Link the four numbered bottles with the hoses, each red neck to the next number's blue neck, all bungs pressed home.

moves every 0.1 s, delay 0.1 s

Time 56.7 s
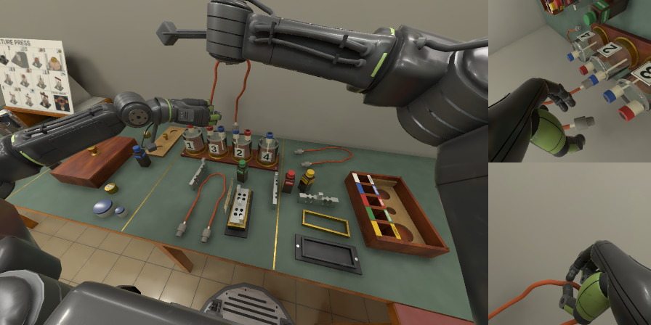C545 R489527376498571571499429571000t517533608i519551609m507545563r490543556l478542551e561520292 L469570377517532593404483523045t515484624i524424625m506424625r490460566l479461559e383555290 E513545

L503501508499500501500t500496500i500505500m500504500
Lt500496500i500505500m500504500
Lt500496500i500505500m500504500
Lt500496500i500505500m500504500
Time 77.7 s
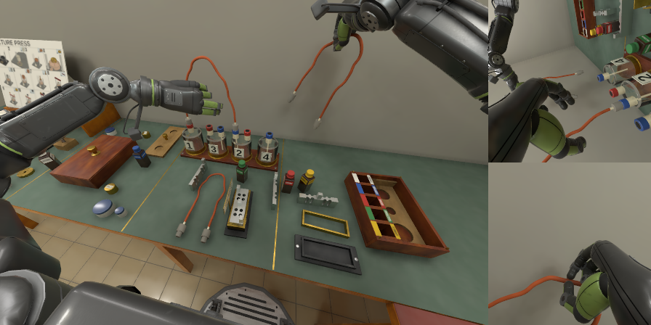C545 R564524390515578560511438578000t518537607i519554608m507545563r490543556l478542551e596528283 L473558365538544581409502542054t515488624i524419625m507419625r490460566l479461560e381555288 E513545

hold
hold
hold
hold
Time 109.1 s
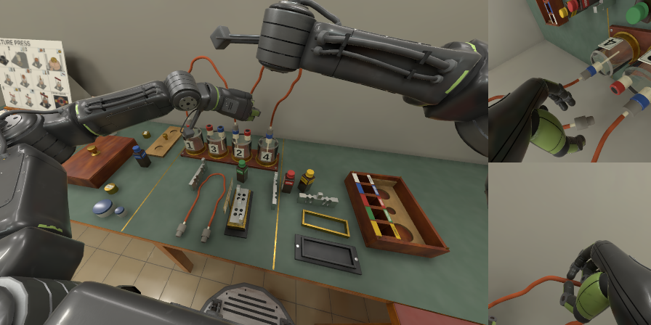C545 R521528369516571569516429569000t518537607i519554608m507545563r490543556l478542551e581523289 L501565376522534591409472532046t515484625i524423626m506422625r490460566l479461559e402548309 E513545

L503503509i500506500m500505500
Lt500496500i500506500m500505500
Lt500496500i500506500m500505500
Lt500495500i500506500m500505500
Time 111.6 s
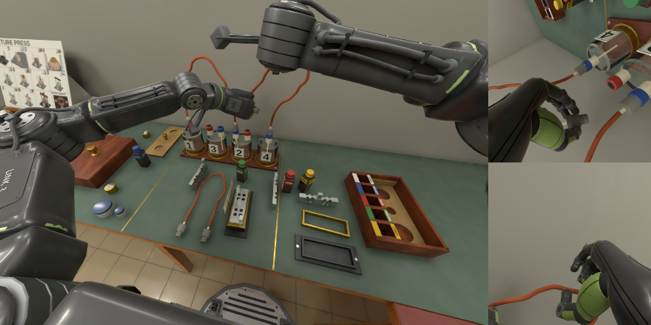C545 R521528369516571569516430569018t517524606i517570608m507543574r490540566l478539559e581523289 L502567381522534591409472532016t515471624i525441625m506438625r490458557l478458552e404548311 E513545

R499491490 L493500497499500499500
R499484483 L483501496499500498500
R501482478501496496500 L472502495498500496500
R505483477501493491500e517489487 L465503494497500495500
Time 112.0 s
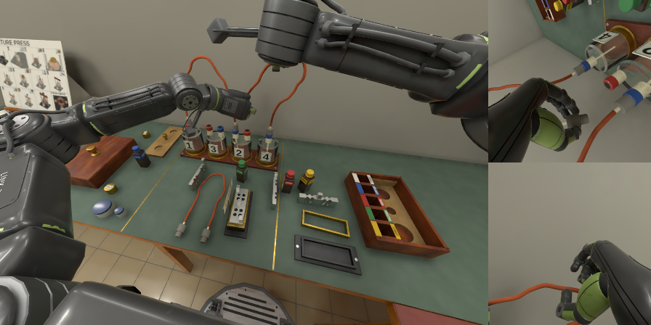C545 R520525365516571569516430569018t517524606i517570608m507543574r490540566l478539559e581521288 L498568380522535591409474532016t515471624i525441625m506438625r490458556l478458551e401549309 E513545

R510488479501491488500e523491484 L463504496496499494500
R514494483501489487500e527497484 L463505498496499494500
R518500485501488487500e531502483 L464507502495500493500
R522502485501488486500 L464508506494500491500
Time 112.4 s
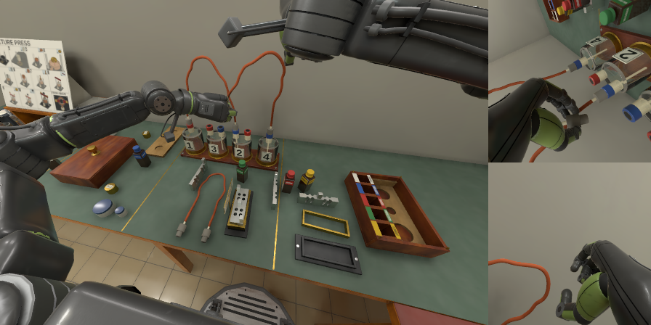C545 R524520357518567572494427569018t517524606i517570608m507543574r490540566l478539559e590518282 L482570379525538589407484533016t515470624i525441625m506438625r490458556l478458551e390553299 E513545

R525504485501488486500 L468510510493500489500
R529507485501488486500 L474512513492499488500
R533510486501489486500 L483513515492499487500
R537513486501489486500e539517464 L491513515492500488500
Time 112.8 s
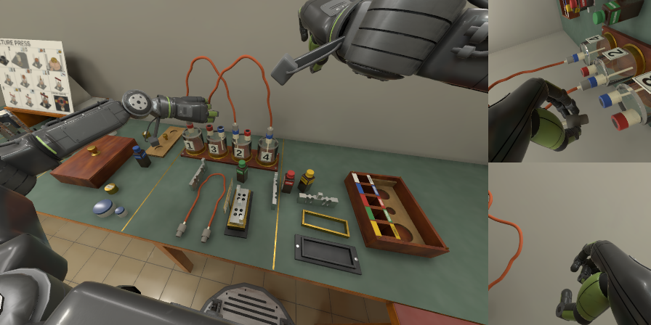C545 R535522351518562577467430564018t517524606i517570608m507543574r490540566l478539559e606522271 L468576384530543585406503533016t514470624i525441625m506438625r490458556l478458551e385559293 E513545

R540516486501488487500e538519458 L498512510494500491500
R542518486501488487500e535522455 L501510505497499494500
R543520487501488486500e530523454 L501505501
R544522487501488486500e525522452 Lt505475491r500499499
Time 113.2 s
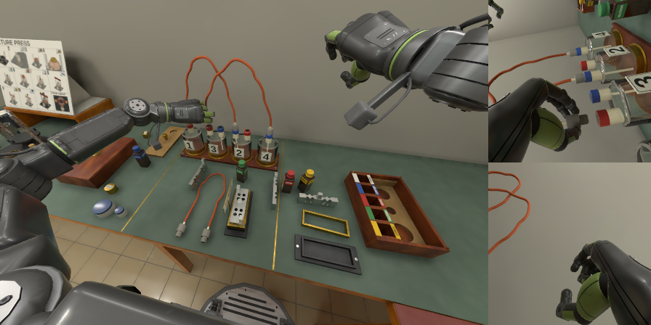C545 R551529346516556581442439554018t517524606i517570608m507543574r490540566l478539559e622530254 L466581389536546581407519531016t514470624i525441625m506438625r490458556l478458551e387565295 E513545

R544523488501488486500e519519453 L500499499500500500500
R542524490501489486500e513515458
R535521492501490488500e508509466
R528517494501491490500
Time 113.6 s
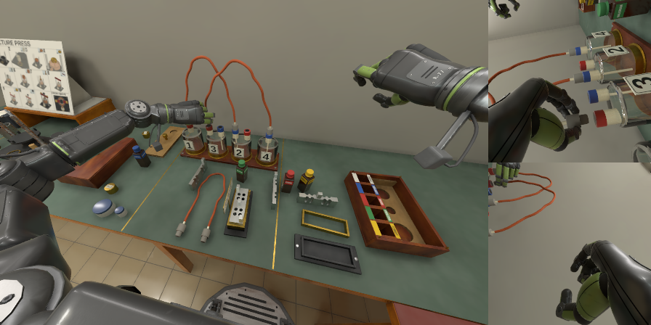C545 R570539341513552584422453541018t517524606i517570608m507543574r490540566l478539559e631538234 L465582389536546581407519531016t515470624i525441625m506438625r490457556l478458551e387565295 E513545

R525516495501492490500
R522517495501492489500
R521517495501491489500
R518517496501490488500 L500498499
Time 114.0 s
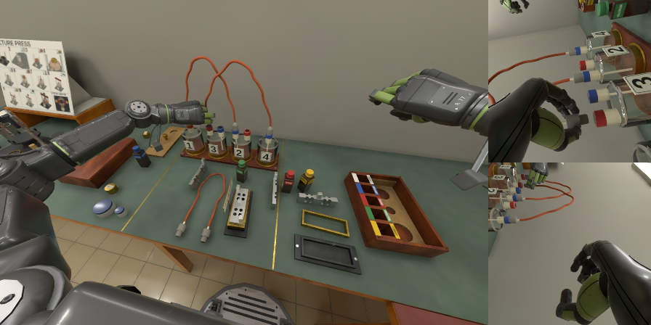C545 R582547339510549587411465530018t517524606i517570608m507543574r490540566l478539559e633543225 L466582389536546581407519531016t515470624i525441625m506438625r490457556l478458551e387565295 E513545

R513518497501488487500
R505517499501487486500
R495513501502488485500
R487508503502489487500
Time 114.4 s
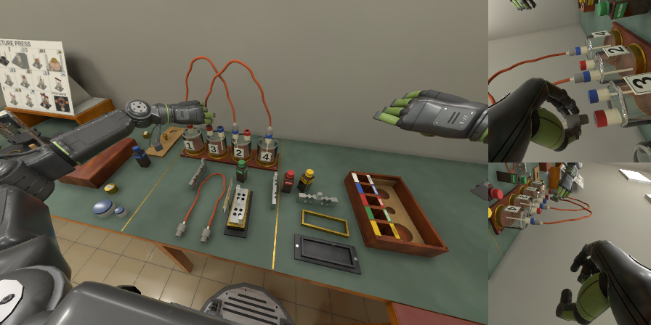C545 R588555339504546589403482514018t517524606i517570608m507543574r490540566l478539559e633547224 L466582389536546581407519531016t515470624i525441625m506438625r490457556l478458551e387565296 E513545

R483504503501492490500
R485501502500495493500
R492499501
R498499499
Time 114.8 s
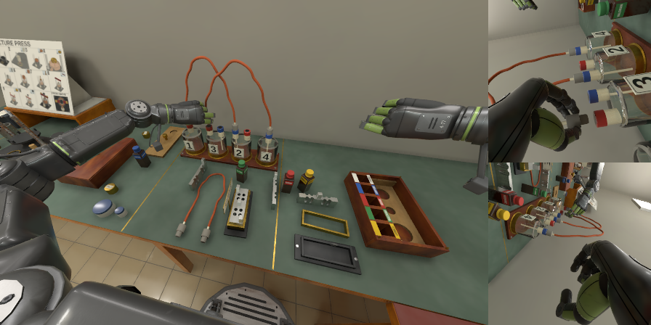C545 R582558340500544590400498502018t517524606i517570608m507543574r490540566l478539559e633546229 L466582389536546581407519531016t515470624i525441625m506438625r490457556l478458551e387565295 E513545

hold
R500499499
hold
hold
R498499500 Lt506475491i496514495m500512495
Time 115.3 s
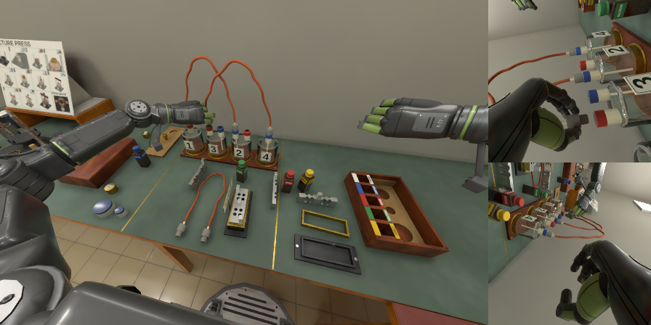C545 R581558340500544590400498501018t517524606i517570608m507543574r490540566l478539559e633546229 L466582389536546581407519531016t515470624i525441625m506438625r490457556l478458551e387565295 E513545

hold
hold
hold
hold
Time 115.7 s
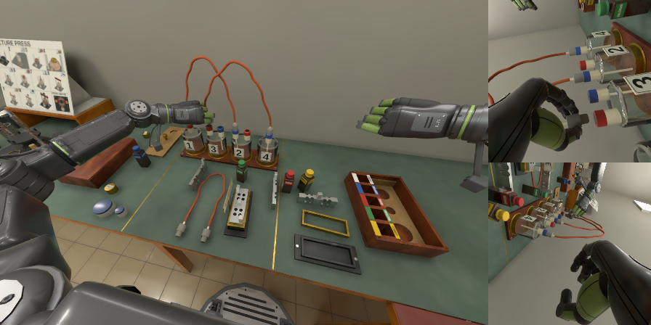C545 R581558341500544590400498501018t517524606i517570608m507543574r490540566l478539559e633546230 L466582389536546581407519531016t516471624i523440626m506439625r490457556l478458551e387565295 E513545

hold
hold
Lt502474491m499510495
hold
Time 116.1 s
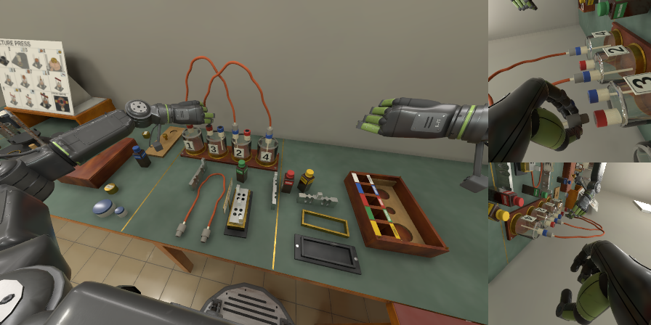C545 R581558341500544590400498501018t517524606i517570608m507543574r490540566l478539559e633546230 L466582389536546581407519531016t517471624i523440626m506439625r490457556l478458551e387565295 E513545

L500499499500500501500
L499501499500500502500
L500503500500500504500
L500503500500500505500
